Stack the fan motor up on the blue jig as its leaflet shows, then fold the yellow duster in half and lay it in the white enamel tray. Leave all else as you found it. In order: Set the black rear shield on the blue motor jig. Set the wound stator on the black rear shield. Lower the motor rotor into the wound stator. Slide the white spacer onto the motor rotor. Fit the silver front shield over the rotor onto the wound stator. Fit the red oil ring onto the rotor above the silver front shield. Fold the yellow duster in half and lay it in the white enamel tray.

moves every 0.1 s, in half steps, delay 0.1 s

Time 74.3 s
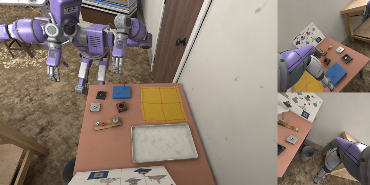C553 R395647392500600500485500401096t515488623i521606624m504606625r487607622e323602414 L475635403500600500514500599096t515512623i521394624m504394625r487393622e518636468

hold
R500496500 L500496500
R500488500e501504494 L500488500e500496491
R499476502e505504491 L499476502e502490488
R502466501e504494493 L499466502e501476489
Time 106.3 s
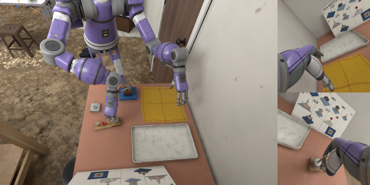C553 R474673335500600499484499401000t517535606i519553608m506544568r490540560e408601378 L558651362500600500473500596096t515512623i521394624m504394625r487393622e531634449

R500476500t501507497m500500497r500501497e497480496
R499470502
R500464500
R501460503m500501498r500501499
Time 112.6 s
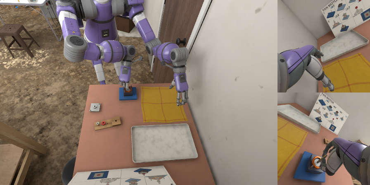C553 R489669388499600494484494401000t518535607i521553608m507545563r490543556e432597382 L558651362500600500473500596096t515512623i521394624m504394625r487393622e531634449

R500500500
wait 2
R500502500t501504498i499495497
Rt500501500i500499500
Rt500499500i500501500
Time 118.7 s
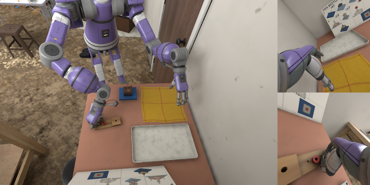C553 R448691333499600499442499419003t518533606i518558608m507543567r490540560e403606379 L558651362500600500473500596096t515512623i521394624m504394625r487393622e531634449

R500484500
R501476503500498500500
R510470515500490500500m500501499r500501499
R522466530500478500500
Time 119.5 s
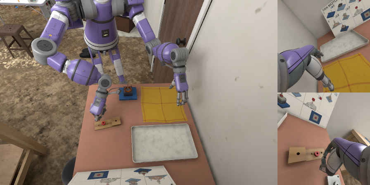C553 R457679345500600498466498406003t518533606i518558608m507544564r490542557e399597378 L558651362500600500473500596096t515512623i521394624m504394625r487393622e531634448

R562458583500450500500e508474498
R562462583500450500500e515478497
R564460584500450500500e522478496
R564462584503450499500e524478497
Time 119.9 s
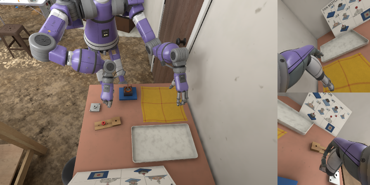C553 R470670362500600498501498400003t518533606i518558608m507544564r490542557e402592377 L558651362500600500473500596096t515512623i521394624m504394625r487393622e531634449

R567464588503448499500e532478499
R564466584500450500500e537480499
R558474578500456500500e538484500
R548482564500464500500e536488501
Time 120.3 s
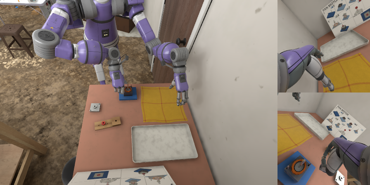C553 R483663380501600498536498407003t518533606i518558608m507544564r490542557e409589377 L558651362500600500473500596096t515512623i521394624m504394625r487393622e531634449

R536490544501472498500
R524500531503480499500
R512502516
R503502506500498500500
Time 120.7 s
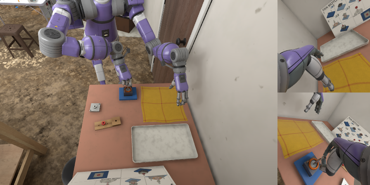C553 R490661389501600499552499415003t518533606i518558608m507544564r490542557e413588377 L558651362500600500473500596096t515512623i521394624m504394625r487393622e531635448

hold
hold
R499500497
hold
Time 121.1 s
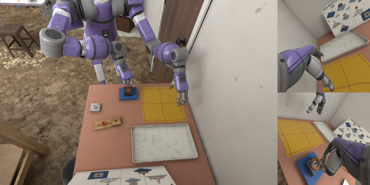C553 R490662389501600499552498415003t518533606i518558608m507544564r490542557e413588377 L558651362500600500473500596096t515512623i521394624m504394625r487393622e531635448

R499502497
R499506497
R499512497
R500512500
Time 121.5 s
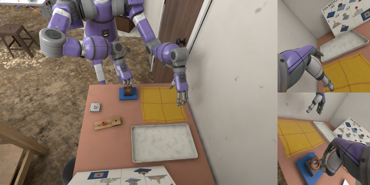C553 R490662388501600499552498415003t518533606i518558608m507544564r490542557e413589377 L558651362500600500473500596096t515512623i521394624m504394625r487393622e531635448

R500512500
R500510500
hold
hold
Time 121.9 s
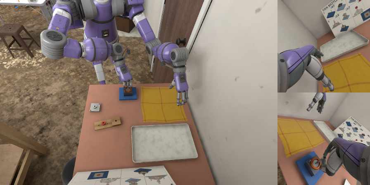C553 R490665388501600499552498415003t518533606i518558608m507544564r490542557e413590377 L558651362500600500473500596096t515512623i521394624m504394625r487393622e531635448

hold
R500516500
R500534500
R500548500e510526503
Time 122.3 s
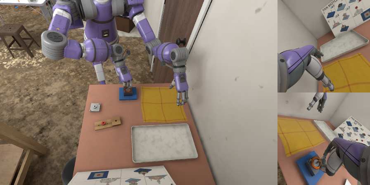C553 R490668388501600499552498415003t518533606i518558608m507544564r490542557e414593377 L558651362500600500473500596096t515512623i521394624m504394625r487393622e531635448

R502548501
R502540501t500502499i501495497
R500528500
hold
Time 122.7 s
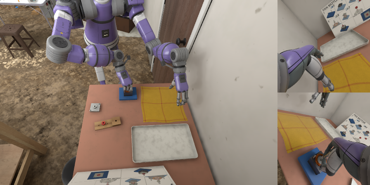C553 R490676388501600499552498415003t518533606i518558607m507544564r490542557e415597378 L558651362500600500473500596096t515512623i521394624m504394625r487393622e531635448

hold
R500500500
hold
Ri500497499
Rt500501500i500499500
R500502500t500499500i500501500
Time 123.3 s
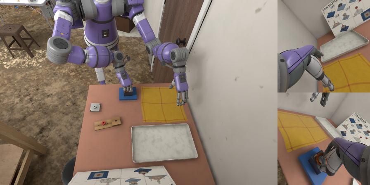C553 R490677388501600499552498415003t518533606i518558608m507544564r490542557e415598378 L558651362500600500473500596096t515512623i521394624m504394625r487393622e531635448

Rt500498500
Rt500498499i500502499
Rt500497500i500502500
Rt500494501i499507500m500500502r500500501
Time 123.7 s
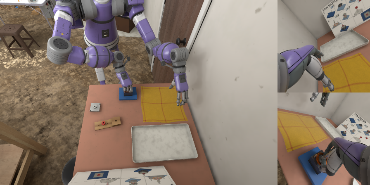C553 R490677388501600499552498415006t517531606i518560607m507544564r490542557e415598378 L558651362500600500473500596096t515512623i521394624m504394625r487393622e531635448

Rt500495500m500499505r500499505
Ri499505500m500500506
R500496500i500503500m500500506r500499505
R500478500t499498500i499503500m500500505r500499504
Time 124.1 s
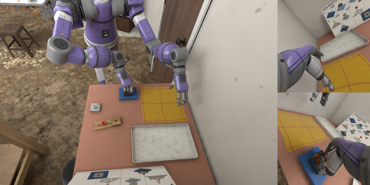C553 R490677388501600499552498415014t517526606i517567608m507544569r490541562e415598378 L558651362500600500473500596096t515512623i521394624m504394625r487393622e531635448

R495462497i500503500
R474464484500496500500r500500502e464466495
R450478471500492500500i500501500m499500501r500500501e436468493
R428494457500488500500e409474497
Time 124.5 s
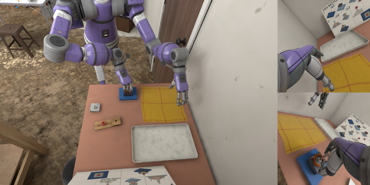C553 R487671386501600498553498415018t517524606i517570608m507544573r490540565e408592377 L558651362500600500473500596096t515512623i521394624m504394625r487393622e531634448

R416506453500488500500m500500501e396484504
R414508449500488500500e391484512
R411514450500486500500e392488520
R414516449500486500500e395500528
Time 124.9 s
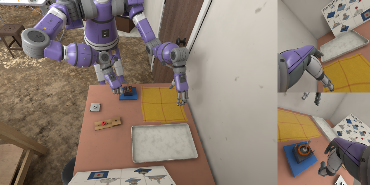C553 R470672377501600499560498420018t517524606i517570608m506544574r490540566e386589379 L558651362500600500473500596096t515512623i521394624m504394625r487393622e531634449

R412518449500488500500e397512536
R414520449500488500500e403514541
R415522450499488502500e417512542
R427522459500490500500
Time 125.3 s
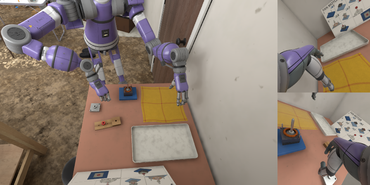C553 R452675366502600499568498427018t517524606i517570608m506544574r490540566e366591387 L558651362500600500473500596096t515512623i521394624m504394625r487393622e531634448

R439522465500490500500
R459520476e472506519
R474518484500496500500e484512512
R488512493
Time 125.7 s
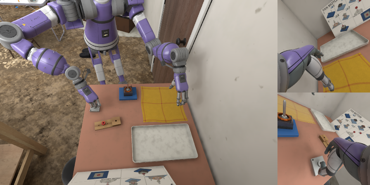C553 R441680360502600499572498431018t517524606i517570608m506544574r490540566e359593391 L558651362500600500473500596096t515512623i521394624m504394625r487393622e531634448

hold
hold
hold
R502514501
R502526501501500503500
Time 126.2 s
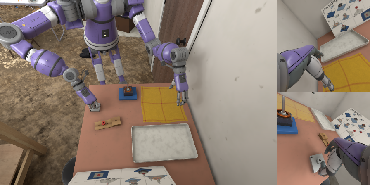C553 R440681359502600499572498431018t517524606i517570608m506544574r490540566e359593391 L558651362500600500473500596096t515512623i521394624m504394625r487393622e531634448

R502534501
R501530498
R500526500
R500518500
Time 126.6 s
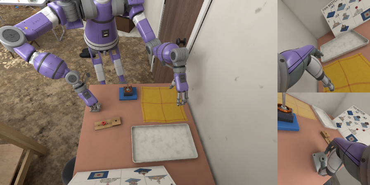C553 R440687359500600499572499431018t517524606i517570608m506544574r490540566e362597390 L558651362500600500473500596096t515512623i521394624m504394625r487393622e531634448

R500510500
hold
R500500500
hold
Rt501503500i500497500
Rt501505500i500495500
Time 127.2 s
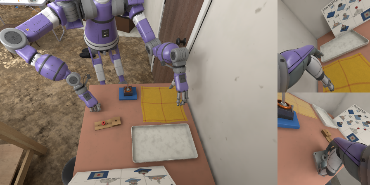C553 R440689359501600499572499431017t517524606i517570608m506544574r490540566e362598390 L558651362500600500473500596096t515512623i521394624m504394625r487393622e531634448

R498500499
Ri500495500
Rt500499500i501495500
Rt500496500i501495500
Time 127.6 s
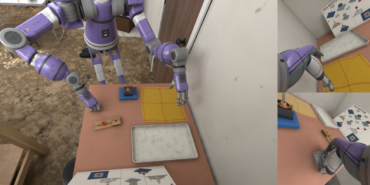C553 R440689359501600499572499431010t517528606i518564608m507544574r490540566e362598390 L558651362500600500473500596096t515512623i521394624m504394625r487393622e531634448

R500502500t500498500i500499500
R500504500t500502499i500499499m500500499r500500499
Rt500504499i500499499m500500497r500500497
hold
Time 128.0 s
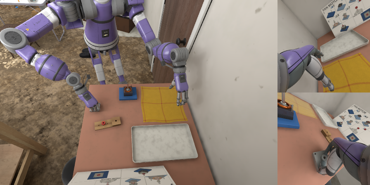C553 R440689359501600499572499431010t517528606i518562607m507544573r490540565e362598390 L558651362500600500473500596096t515512623i521394624m504394625r487393622e531634448

Rt500503499i500498499m500500497r500500497
Ri500497499m500500497r500500497
Rm500500497
Rm500500497r500500497
Rt500502499i501496498m500500497r500501497
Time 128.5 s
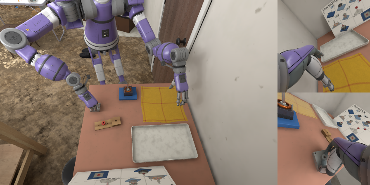C553 R440689359501600499572499431008t517530606i518562607m507544569r490540561e362598390 L558651362500600500473500596096t515512623i521394624m504394625r487393622e531634448

R500500500t500503499i501495498m500500497
R500496500m500500497r500501498
R500492500t500503499i501494498m500500497r500501498
R500484500t500501499i501495499m500501498
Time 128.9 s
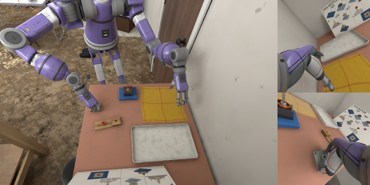C553 R440689359501600499573499431008t518530606i518562607m507544565r490541558e362597390 L558651362500600500473500596096t515512623i521394624m504394625r487393622e531634448

R502478501t500500499i501496499m500501500r500501500
R511466506m500500502r500500502
R520458513500498500500
R541446522t500502499
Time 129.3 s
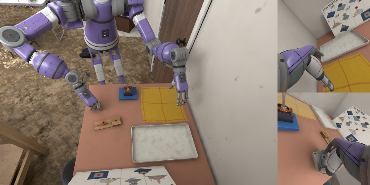C553 R441683360501600499573499431009t518529606i518562608m507544565r490542558e361595390 L558651362500600500473500596096t515512623i521394624m504394625r487393622e531634448

R556444532500498500500i500496498
R570442539t500503499i500495498m500500499r500500499e538480475
R576444545500498500500i501494497m500501498e550480470
R578448546t500504498r500501498e560484468
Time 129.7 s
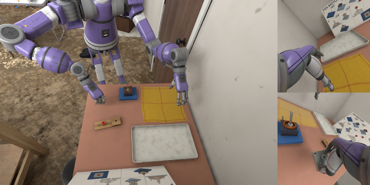C553 R453672367501600499573498432008t518530606i518562608m507544565r490542558e368591386 L558651362500600500473500596096t515512623i521394624m504394625r487393622e531634449

R579454547500498500500i501493497m500501498e564488469
R580454545500498500500e575488470
R584458547e581486471
R581462548500498500500r500500499e586486475
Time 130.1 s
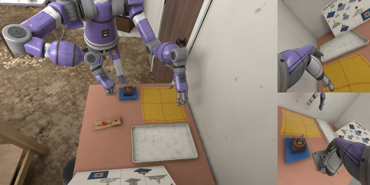C553 R469662376501600499574499433008t518530607i518562608m507545563r490543556e382588380 L558651362500600500473500596096t515512623i521394624m504394625r487393622e531634448

R583466549500496500500e590488480
R576478545e587492485
R564488537
R543502525
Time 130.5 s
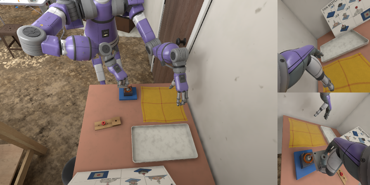C553 R485657386500600499575499434008t518530607i518562608m507545563r490543556e400587377 L558651362500600500473500596096t515512623i521394624m504394625r487393622e531634448

R524512515t499503498i501494497
R511512506501498498500t499501499i501496498r500500501
Rt499500499m500499501r500500502
R500500500m500499502r500499503
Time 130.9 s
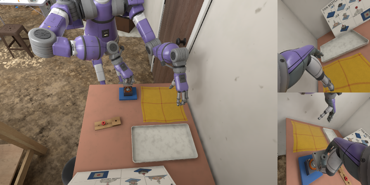C553 R490658389501600499576499435008t517530607i518562608m507545563r490543556e404588377 L558651362500600500473500596096t515512623i521394624m504394625r487393622e531634448

Rm500499503
hold
R499500497501502498500
R498502495502502496500
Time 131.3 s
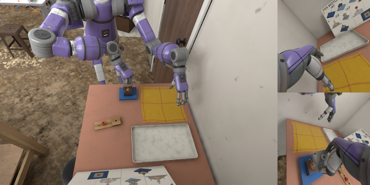C553 R490658389501600499576499435008t517529606i518561608m507544566r490542558e403589377 L558651362500600500473500596096t515512623i521394624m504394625r487393622e531634448

R497506496502502496500
R498510499
R500512500
R500512500
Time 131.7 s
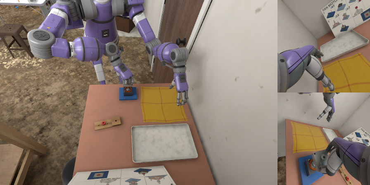C553 R489660388503600500575498434008t517529606i518561608m507544566r490542559e402590377 L558651362500600500473500596096t515512623i521394624m504394625r487393622e531634448

R500508500
hold
hold
R500512500
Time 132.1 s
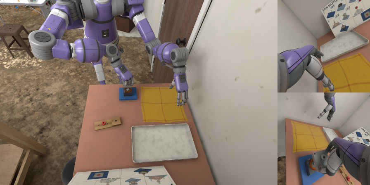C553 R490661388503600500575498434008t517529606i518561608m507544566r490542559e402591377 L558651362500600500473500596096t515512623i521394624m504394625r487393622e531634448

R500526500
R500540500
R500548500e508526502
R500550500
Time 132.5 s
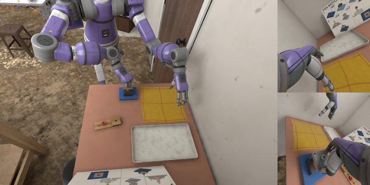C553 R490668388503600500575498434008t517529606i518561608m507544566r490542559e403596377 L558651362500600500473500596096t515512623i521394624m504394625r487393622e531635448

R500542500
R500530500
R500518500
hold
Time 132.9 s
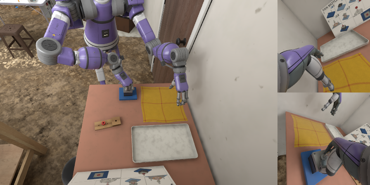C553 R490675388503600500575498434008t517529606i518561608m507544566r490542559e404600378 L558651362500600500473500596096t515512623i521394624m504394625r487393622e531635448

R500502500
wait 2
Ri500499500
Rt499500500i500499500
Rt500499500i500501500
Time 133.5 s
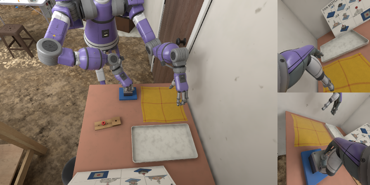C553 R490675388503600500575498434008t517529606i518561608m507544566r490542559e404600378 L558651362500600500473500596096t515512623i521394624m504394625r487393622e531635448

Rt500498500i500502500
Rt500497500i500503499
Rt500497500i500503500
Ri499505500m500500503r500499502
Rm500499505r500499505
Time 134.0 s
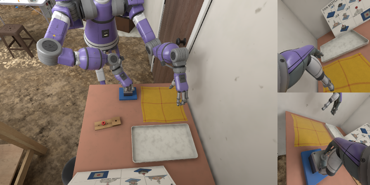C553 R490675388503600500575498434013t517526607i518565608m507544566r490542559e404600378 L558651362500600500473500596096t515512623i521394624m504394625r487393622e531635448

Rm500500506r500499505
Rm500500505r500499505
hold
hold
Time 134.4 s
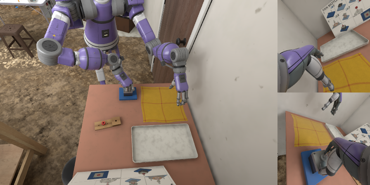C553 R490675388503600500575498434015t517525607i517568608m507544573r490540565e404600378 L558651362500600500473500596096t515512623i521394624m504394625r487393622e531635448

R500478500t500498500i500502500r500500501
R497460496
R484462471500502500500m500500501e474464498
R465484443e454472501
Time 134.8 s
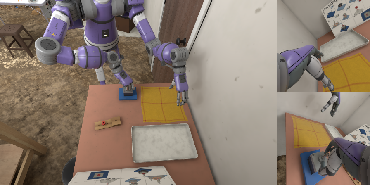C553 R489670387503600500575498434018t517524607i517570608m507544574r490540566e402596377 L558651362500600500473500596096t515512623i521394624m504394625r487393622e531634448

R451500417500502500500e442478503
R442512408499504502500e438486506
R443514404e443486508
R444516405499504502500
